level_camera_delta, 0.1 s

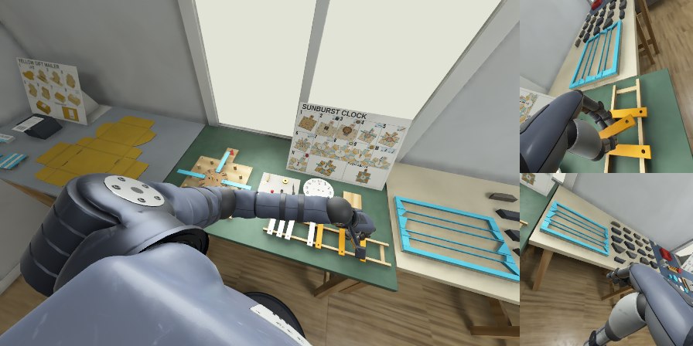R 563 462 -145, 0 100 0, 63 0 78, 96, tips 15 -12 123, 21 106 124, 4 106 125, -13 107 122, -28 104 102. L 314 638 234, 5 100 -1, -98 5 -19, 14, tips 15 -31 124, 24 -60 126, 6 -61 125, -10 -42 56, -22 -42 51. Base. Head 39 52. Camera 704, 0 78 62, 100 0 0

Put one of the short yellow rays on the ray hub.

R501500499t500500500i500500500m500500500r500500500l500500500 L438497522500473502486t501490498i499506498m500504498r500500500l500500500 B500500500
